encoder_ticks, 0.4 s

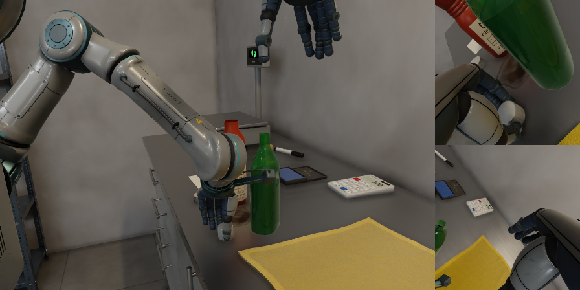R joints 153 3 43 52 -3 -85 34, 584 0 376, 0 0 -100, 93 37 0, 93, tips 15 -10 122, 21 103 119, 4 105 123, -13 105 119, -28 101 98. L joints 145 2 31 103 -33 -87 161, 507 131 22, 0 0 -100, -21 -98 0, 26, tips 15 -28 122, 21 -69 123, 4 -69 123, -12 -64 119, -27 -66 108. Torso joints 744. Camera 331 -469 374, 26 93 -26, 96 -28 -5
3788,2087,2535,2636,2016,1075,2440,93,15,-10,122,21,103,119,4,105,123,-13,105,119,-28,101,98,3699,2076,2401,3216,1678,1053,3882,26,15,-28,122,21,-69,123,4,-69,123,-12,-64,119,-27,-66,108,744

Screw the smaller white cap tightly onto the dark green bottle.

3787,2086,2535,2634,2016,1075,2440,93,15,-10,122,21,103,119,4,105,123,-13,105,119,-28,101,98,3781,2096,2384,3194,1736,1011,3791,11,16,-35,120,21,-64,122,4,-67,122,-12,-64,119,-27,-66,108,744
